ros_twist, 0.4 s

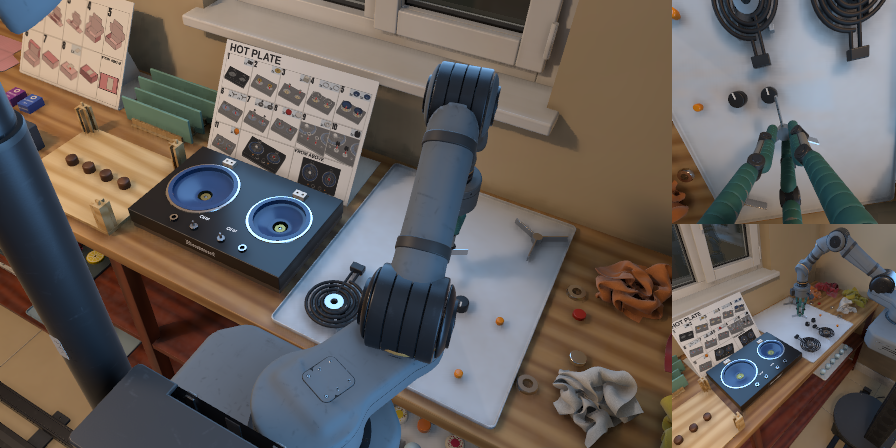R 613 28 85, 1 0 -100, -50 86 0, 20. Base. Camera -227 -198 982, 62 35 -70, 50 -87 1

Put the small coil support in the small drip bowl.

twist: {linear: {x: -0.062, y: 0.220, z: 0.026}, angular: {x: 0.00, y: 0.00, z: 0.00}}
gripper: {position: 0.011}
cmd_vel: {linear: {x: 0.000, y: 0.000}, angular: {z: 0.000}}
